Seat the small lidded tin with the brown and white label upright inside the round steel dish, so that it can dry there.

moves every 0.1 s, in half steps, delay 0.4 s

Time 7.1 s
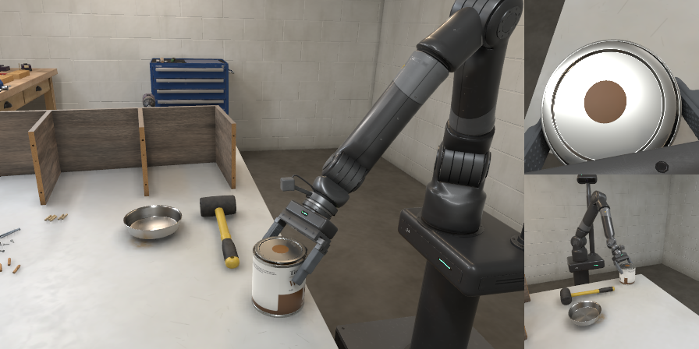C520 R510616425443572461444500583110e607497461

hold
hold
hold
R500498500
hold
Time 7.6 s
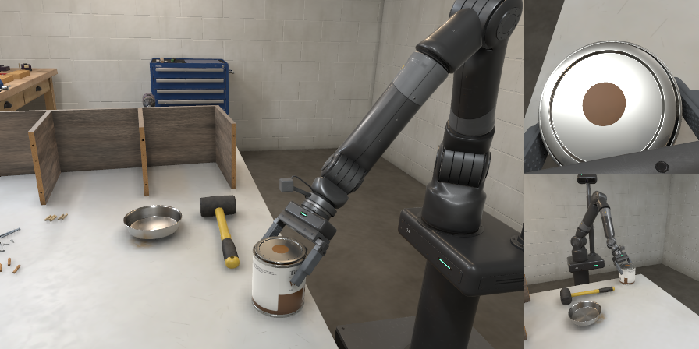C520 R509617424442572461444500583110e607497461

hold
hold
hold
R500496500
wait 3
R500478500
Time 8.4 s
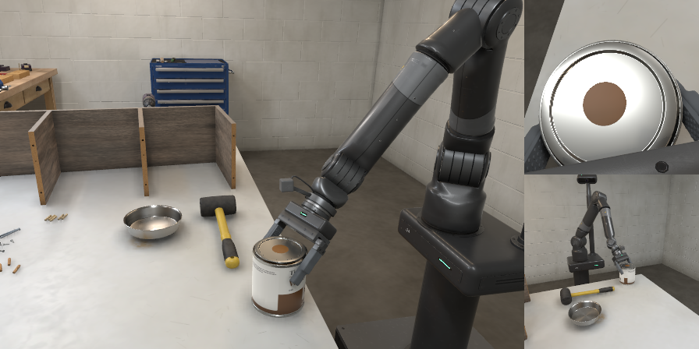C520 R509617424442572461444500583104e607497461

R496460504
R485444513
R472436524
R453436541500506502500
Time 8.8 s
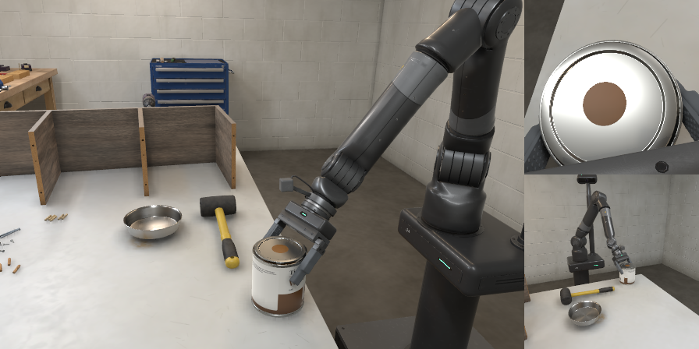C520 R509616424443572461444500583104e607497461

R436442556500512502500
R423456567498516500500
R415462574498518502500
R415474574500518500500
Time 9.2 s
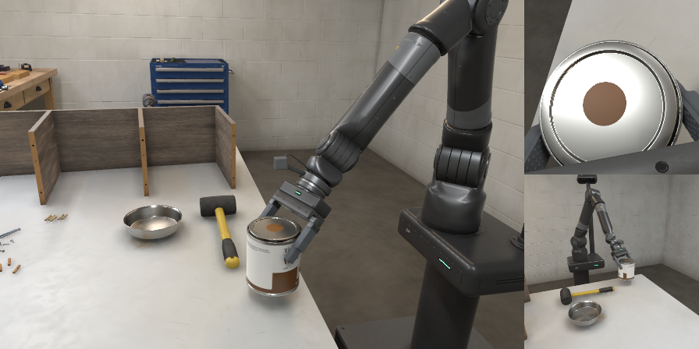C520 R505605428442572462445500583104e606492473

R415480572500518500500
R415486572500518500500
R414488578500520502500
R417490576500520500500
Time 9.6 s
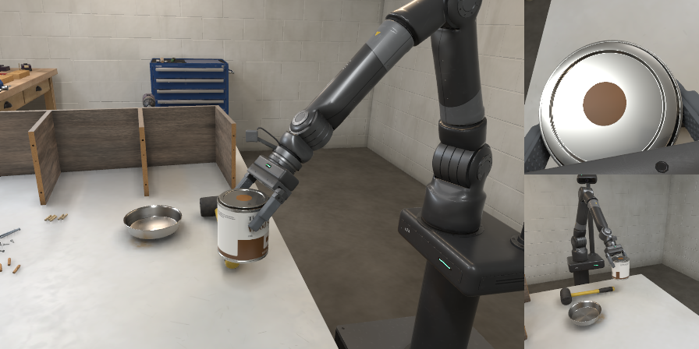C520 R488596443438572468455500589104e599490486

R414494578500520500500
R415496576500518502500
R415498576502520502500
R415502574500520500500
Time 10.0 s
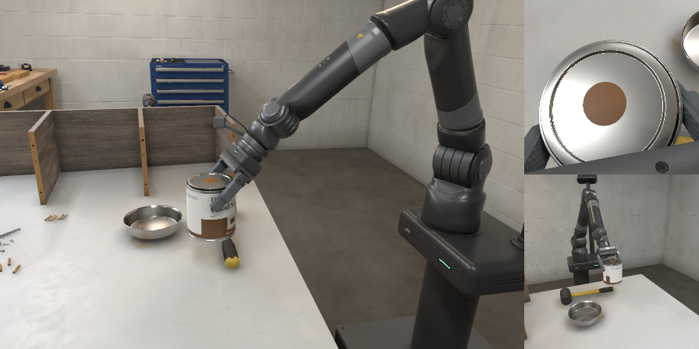C520 R470594459434572477468500595104e593494481

R417504574500518500500
R421506575500516502500
R427510565500514502500
R438516556500510500500
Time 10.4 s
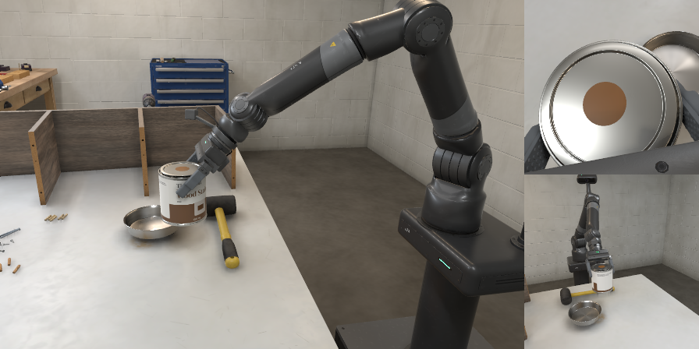C520 R454594473432572486480500598104e582502476

R449520545
R466524530
R481526517500500502500
R492516505
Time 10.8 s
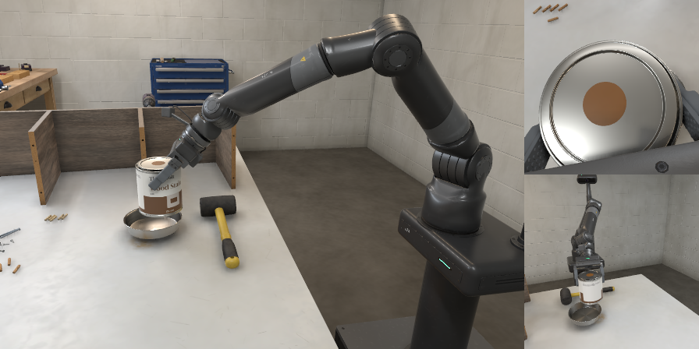C520 R435596490431572495493501600104e568513474

hold
hold
hold
R504512502
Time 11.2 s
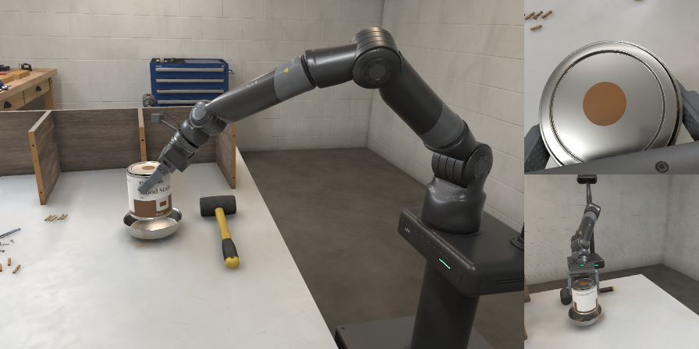C520 R429602496431572495493500600104e560520477

R506526504
R506534504
R502530502
R502528500
R502522500
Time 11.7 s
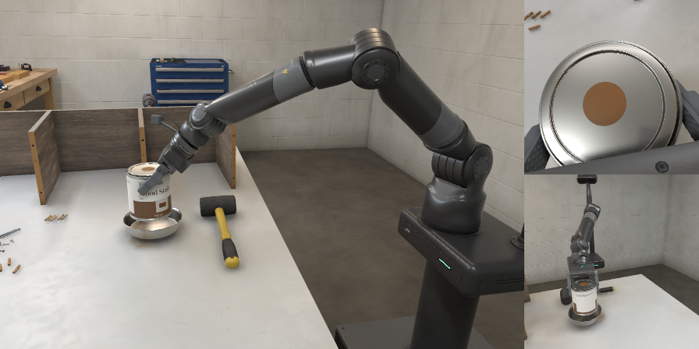C520 R429603496431572495493500600104e560520478

R502518500
R500512502
R500506500
hold
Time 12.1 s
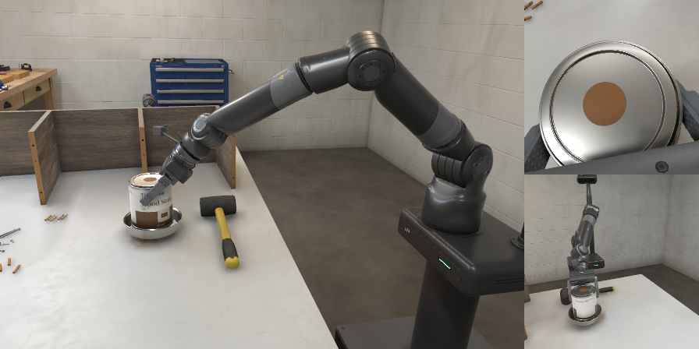C520 R429610497431572495493500600104e558522480

hold
R500502498500500500510
hold
hold
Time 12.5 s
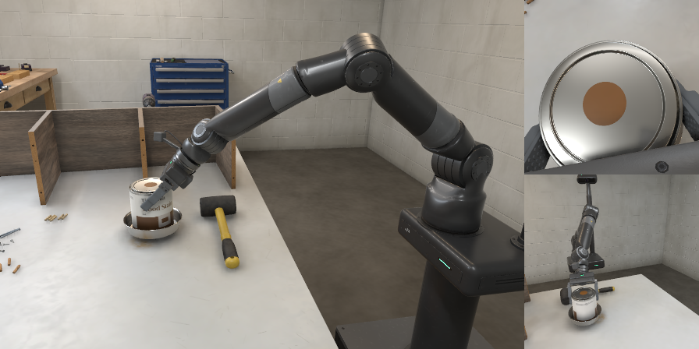C520 R429613497431572495493500600104e557523480

hold
hold
hold
R506492500
R518482501
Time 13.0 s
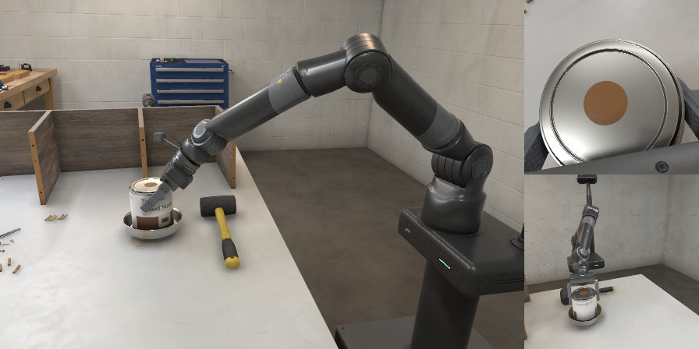C520 R429614497431572495493500600110e556523480

R530468502
R538458503
R546446505
R552434504
R554426504
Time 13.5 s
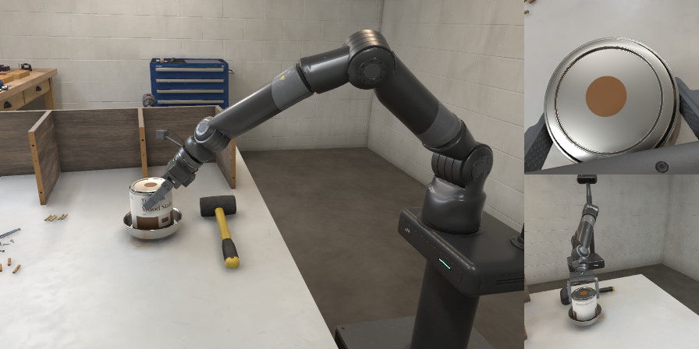C520 R432611497431572495493500600110e558521480

R550426503
R544430505
R536434502
R530444502
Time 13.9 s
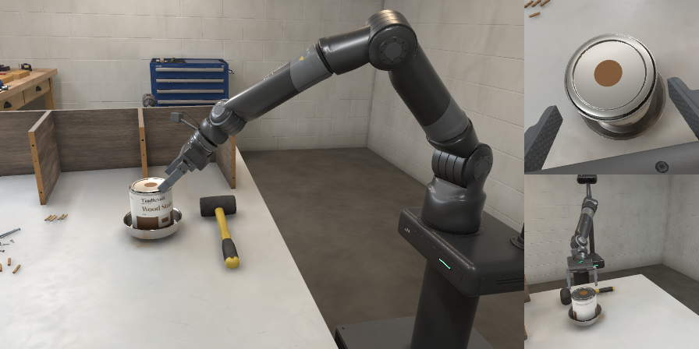C520 R440601497430572495493500600110e568511481

R524452502
R516468501
R506484500
hold
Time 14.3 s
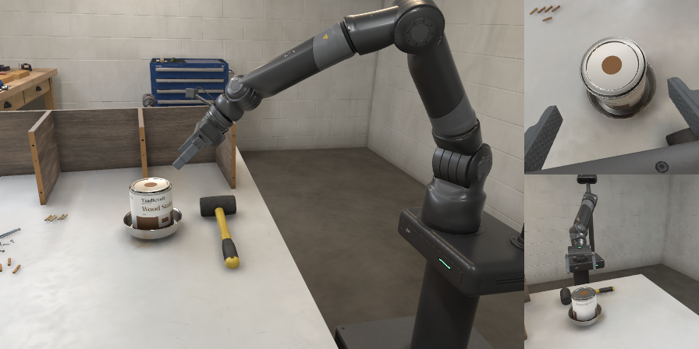C520 R451584498431572495493500600110e580502480

hold
hold
hold
hold
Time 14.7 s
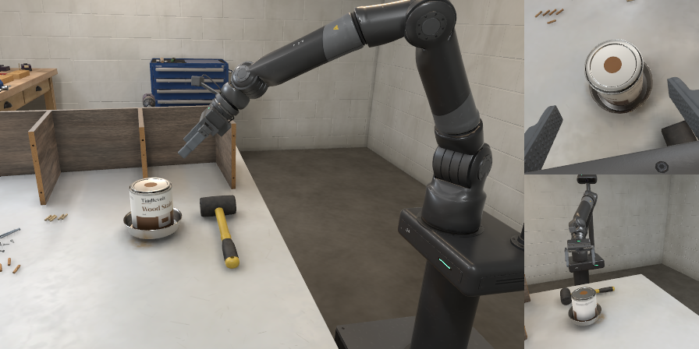C520 R454579498431572495494500600110e585499479

R500502498
hold
hold
hold
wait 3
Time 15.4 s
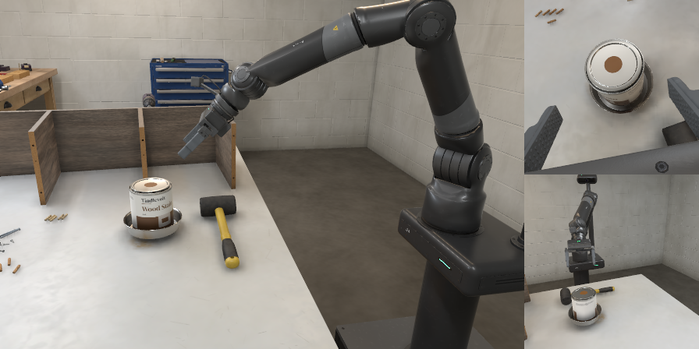C520 R454579498431572495494500600110e585499479

hold
hold
hold
hold
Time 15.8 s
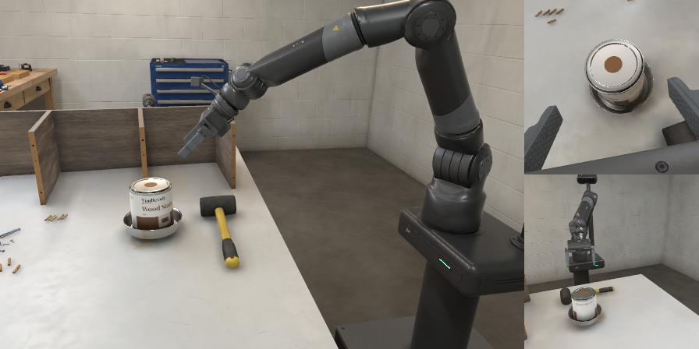C520 R454579498431572495494500600110e585499479

hold
hold
hold
hold
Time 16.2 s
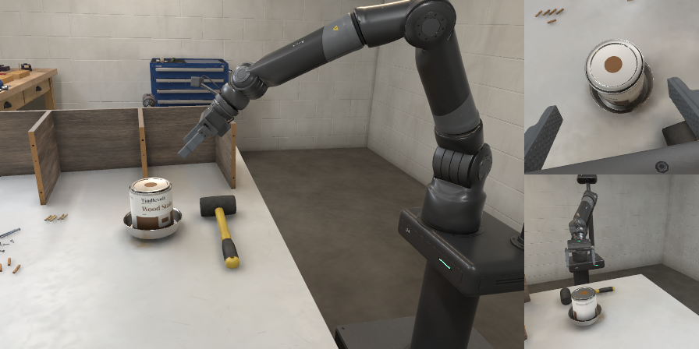C520 R454579498431572495494500600110e585499479

done
